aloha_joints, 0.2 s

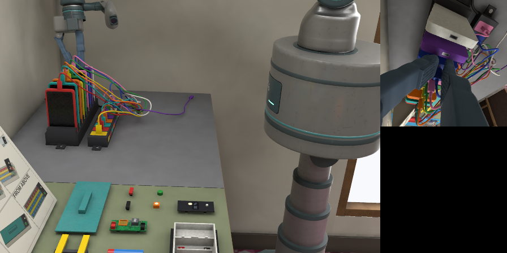R joints 15 75 38 17 79 -116, 739 -122 167, -12 33 -94, -99 -10 9, 10. Torso joints 325. Base. Camera 444 1159 539, -4 -91 -40, -100 2 4
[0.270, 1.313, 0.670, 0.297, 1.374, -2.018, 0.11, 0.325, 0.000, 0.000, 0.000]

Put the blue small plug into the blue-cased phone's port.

[0.254, 1.309, 0.677, 0.251, 1.359, -1.995, 0.00, 0.325, 0.000, 0.000, -0.001]
